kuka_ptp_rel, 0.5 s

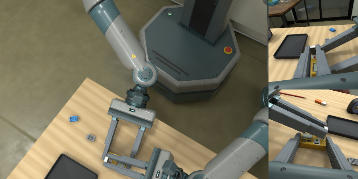R joints 97 -6 -115 74 30 -51 -81, 823 209 20, 85 30 -44, 33 -94 0, 64. L joints 76 37 -71 52 140 -61 -77, 842 202 47, 31 -89 -35, -94 -33 0, 14. Torso joints 466. Camera 915 353 846, -32 -27 -91, -64 77 0

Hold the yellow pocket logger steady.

R: PTP_REL {A1 -0.02, A2 -0.02, A3 -0.01, A4 -0.07, A5 0.03, A6 0.04, A7 -0.03}
R: GRIP(54.2)
L: PTP_REL {A1 -0.30, A2 -0.18, A3 -0.11, A4 -0.18, A5 -0.53, A6 0.00, A7 -0.15}
L: GRIP(0.0)
